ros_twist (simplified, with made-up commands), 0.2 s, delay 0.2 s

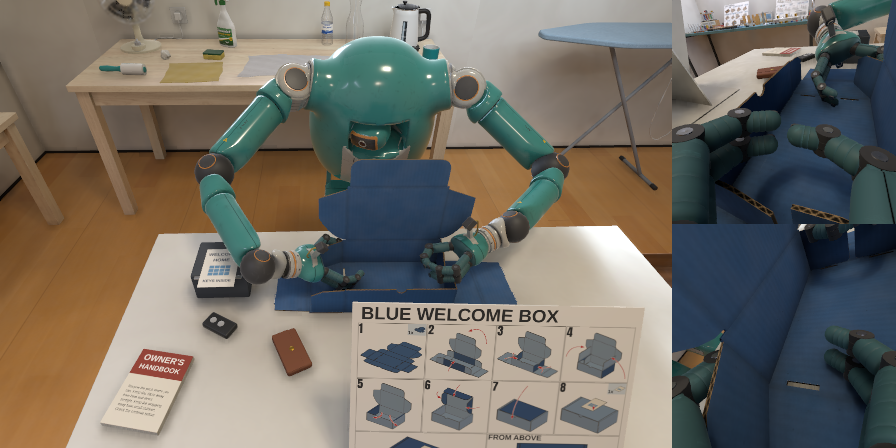R 496 -95 37, -41 84 -34, 89 31 -32, 69, tips 0 -43 144, 12 43 145, -12 44 146. L 563 69 73, 37 -91 -19, -92 -35 -16, 6, tips 0 11 129, 12 -11 130, -12 -12 131. Base. Camera 1193 -158 734, -77 3 -64, 3 100 1

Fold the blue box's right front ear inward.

right_twist: {linear: {x: 0.000, y: 0.000, z: 0.000}, angular: {x: 0.00, y: 0.00, z: 0.00}}
right_gripper: {position: 0.079}
right_thumb: {thumb_x: 0.000, thumb_y: 0.000, thumb_z: 0.000}
right_index: {index_x: 0.000, index_y: 0.000, index_z: 0.000}
right_middle: {middle_x: 0.000, middle_y: 0.000, middle_z: 0.000}
left_twist: {linear: {x: 0.000, y: -0.001, z: -0.003}, angular: {x: 0.00, y: 0.00, z: 0.00}}
left_gripper: {position: 0.006}
left_thumb: {thumb_x: 0.000, thumb_y: 0.005, thumb_z: 0.003}
left_index: {index_x: 0.000, index_y: 0.000, index_z: 0.000}
left_middle: {middle_x: 0.000, middle_y: 0.001, middle_z: -0.005}
cmd_vel: {linear: {x: 0.000, y: 0.000}, angular: {z: 0.00}}
